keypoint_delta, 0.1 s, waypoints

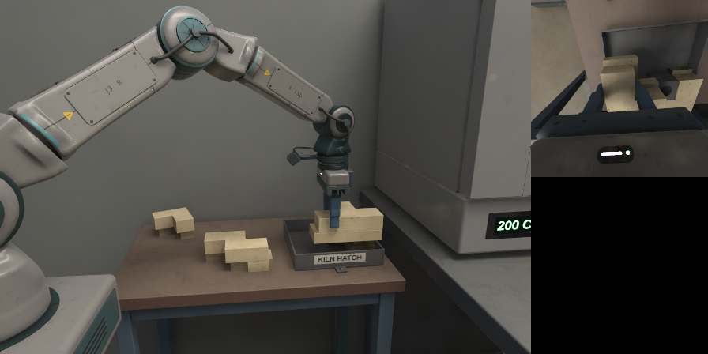R 143 334 812, 0 100 0, -8 0 100, 48. Base. Camera 1250, -1 28 96, 100 3 0

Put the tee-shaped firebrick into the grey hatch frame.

R500511501500500504501501492 B500500500
